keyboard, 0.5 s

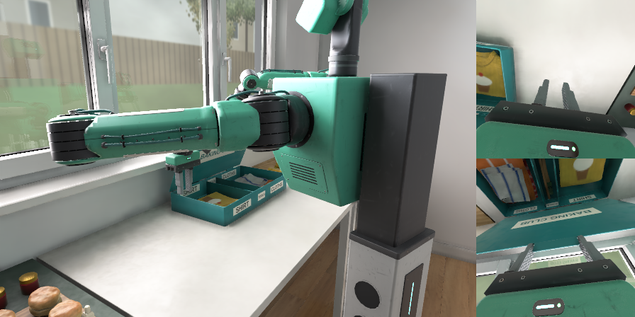R -42 182 1427, -43 86 29, -56 0 -83, 90. L -174 348 993, 0 100 0, -58 0 -82, 28. Base. Camera 543, 0 24 97, 100 0 0

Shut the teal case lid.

R> d26 f16 s17 i1 j1 x10
